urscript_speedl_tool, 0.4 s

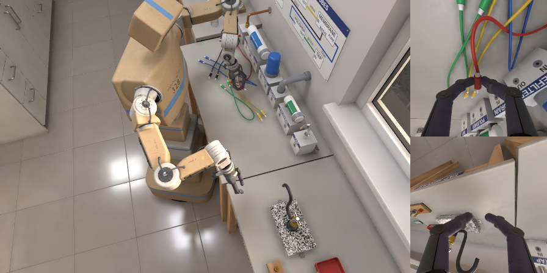R 89 1216 473, 41 88 -22, 12 19 97, 23, tips 0 -20 146, 0 20 147. L 131 1235 1083, 32 94 -14, 67 -12 73, 7, tips 0 11 145, 0 -13 145. Base. Camera 1328, -5 85 52, 100 6 0

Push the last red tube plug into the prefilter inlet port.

speedl(in_tool([0.000, 0.001, -0.001, 0.00, 0.00, 0.00]), a=5) # right
rq_move(206) # right
set_thumb([0.000, 0.000, 0.000]) # right
set_index([0.000, 0.000, 0.000]) # right
speedl(in_tool([0.057, 0.148, 0.015, -0.10, 0.26, -1.29]), a=5) # left
rq_move(255) # left
set_thumb([0.000, 0.000, 0.000]) # left
set_index([0.000, 0.000, 0.000]) # left
set_base([0.000, 0.000, 0.000])
